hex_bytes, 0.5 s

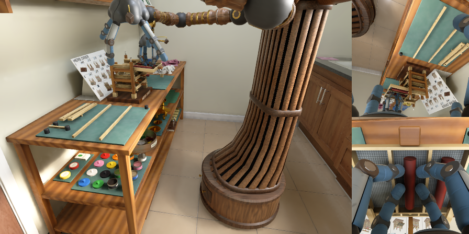R -168 272 1334, -5 100 1, -84 -4 -55, 34, tips 0 -27 178, 26 1 178, 1 27 178, -27 -1 178. L -161 115 781, -6 97 25, -54 18 -82, 180, tips 0 100 179, 146 0 157, 0 -99 179, -146 0 158. Base. Camera 1302, 0 44 90, 100 0 0

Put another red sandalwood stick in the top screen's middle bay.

80679D65C800800800CDD8007F47FC800800800800800800800800800800800800800800800148800800800800800800800800800800800800800800800
